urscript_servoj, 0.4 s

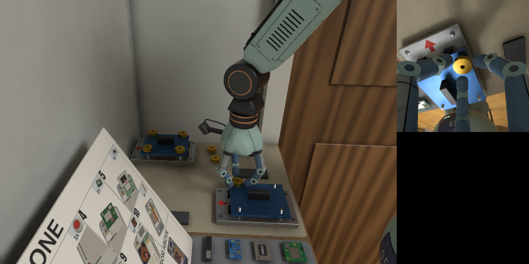R joints 23 23 117 5 34 114, 377 -168 57, -1 0 -100, -78 -63 1, 32, tips 0 -24 147, 20 12 147, -21 11 147. Torso joints 278. Base. Camera 448 419 519, 4 -86 -50, -100 -5 2
servoj([0.4000, 0.3929, 2.0487, 0.0863, 0.5882, 1.9966])
rq_move(198)
set_thumb([0.000, -0.024, 0.147])
set_index([0.020, 0.012, 0.147])
set_middle([-0.021, 0.011, 0.147])
set_torso([0.278])
set_base([0.000, 0.000, 0.0000])

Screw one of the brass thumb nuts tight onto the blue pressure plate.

servoj([0.4046, 0.3977, 2.0487, 0.1015, 0.5853, 1.1906])
rq_move(194)
set_thumb([0.000, -0.025, 0.147])
set_index([0.021, 0.013, 0.147])
set_middle([-0.022, 0.012, 0.147])
